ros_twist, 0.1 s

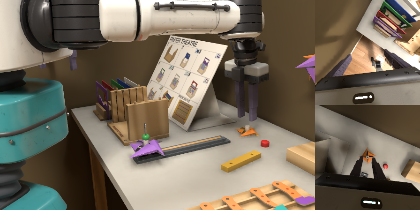R 595 -413 62, 9 -4 -100, -49 -87 -1, 34. L 515 239 204, 0 0 -100, 0 -100 0, 128. Base. Camera -422 -598 416, 86 41 -30, 42 -91 -4

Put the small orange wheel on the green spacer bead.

right_twist: {linear: {x: -0.005, y: -0.003, z: -0.012}, angular: {x: 0.00, y: 0.00, z: 0.00}}
right_gripper: {position: 0.034}
left_twist: {linear: {x: 0.000, y: 0.000, z: 0.000}, angular: {x: 0.00, y: 0.00, z: 0.00}}
left_gripper: {position: 0.128}
cmd_vel: {linear: {x: 0.000, y: 0.000}, angular: {z: 0.00}}
